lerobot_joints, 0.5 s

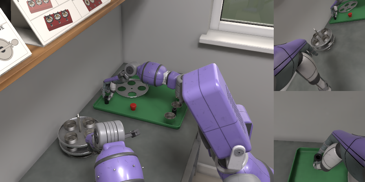R joints 121 78 -85 52 103 -50 17, 564 -641 43, 27 32 -91, 76 -64 0, 9, tips 15 29 125, 15 64 126, 6 43 74, -10 40 66. L joints 138 24 -69 91 96 -79 12, 515 -43 226, 0 0 -100, -50 86 0, 66, tips 15 8 124, 15 -102 125, 6 -44 74, -10 -40 66. Torso joints 304. Base. Camera 400 629 952, 0 -82 -57, -100 0 0
{"right_j1.pos": 121.2, "right_j2.pos": 78.5, "right_j3.pos": -84.8, "right_j4.pos": 51.9, "right_j5.pos": 102.6, "right_j6.pos": -49.6, "right_j7.pos": 16.8, "right_grip.pos": 9, "right_thumb_x.pos": 14.9, "right_thumb_y.pos": 29.4, "right_thumb_z.pos": 124.6, "right_index_x.pos": 15.2, "right_index_y.pos": 63.9, "right_index_z.pos": 125.9, "right_middle_x.pos": 6.4, "right_middle_y.pos": 43.1, "right_middle_z.pos": 73.9, "right_ring_x.pos": -9.8, "right_ring_y.pos": 40.2, "right_ring_z.pos": 66.2, "left_j1.pos": 137.8, "left_j2.pos": 23.6, "left_j3.pos": -68.8, "left_j4.pos": 91.0, "left_j5.pos": 96.0, "left_j6.pos": -79.3, "left_j7.pos": 12.1, "left_grip.pos": 69, "left_thumb_x.pos": 15.2, "left_thumb_y.pos": 8.4, "left_thumb_z.pos": 124.0, "left_index_x.pos": 14.9, "left_index_y.pos": -102.1, "left_index_z.pos": 124.9, "left_middle_x.pos": 6.0, "left_middle_y.pos": -43.6, "left_middle_z.pos": 74.2, "left_ring_x.pos": -10.1, "left_ring_y.pos": -40.3, "left_ring_z.pos": 66.3, "t1.pos": 303.8, "forward.pos": 0.0, "left.pos": 0.0, "turn_left.pos": 0.0}

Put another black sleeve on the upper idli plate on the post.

{"right_j1.pos": 121.2, "right_j2.pos": 78.4, "right_j3.pos": -84.8, "right_j4.pos": 51.8, "right_j5.pos": 102.7, "right_j6.pos": -49.6, "right_j7.pos": 16.7, "right_grip.pos": 0, "right_thumb_x.pos": 16.1, "right_thumb_y.pos": 40.6, "right_thumb_z.pos": 120.8, "right_index_x.pos": 17.0, "right_index_y.pos": 53.4, "right_index_z.pos": 122.0, "right_middle_x.pos": 6.5, "right_middle_y.pos": 43.6, "right_middle_z.pos": 69.4, "right_ring_x.pos": -9.8, "right_ring_y.pos": 40.2, "right_ring_z.pos": 61.5, "left_j1.pos": 137.8, "left_j2.pos": 23.6, "left_j3.pos": -68.8, "left_j4.pos": 91.0, "left_j5.pos": 96.0, "left_j6.pos": -79.3, "left_j7.pos": 12.1, "left_grip.pos": 69, "left_thumb_x.pos": 15.2, "left_thumb_y.pos": 8.4, "left_thumb_z.pos": 124.0, "left_index_x.pos": 15.6, "left_index_y.pos": -102.3, "left_index_z.pos": 124.7, "left_middle_x.pos": 6.0, "left_middle_y.pos": -43.6, "left_middle_z.pos": 74.3, "left_ring_x.pos": -10.2, "left_ring_y.pos": -40.2, "left_ring_z.pos": 66.4, "t1.pos": 303.8, "forward.pos": -0.1, "left.pos": 0.0, "turn_left.pos": 0.0}
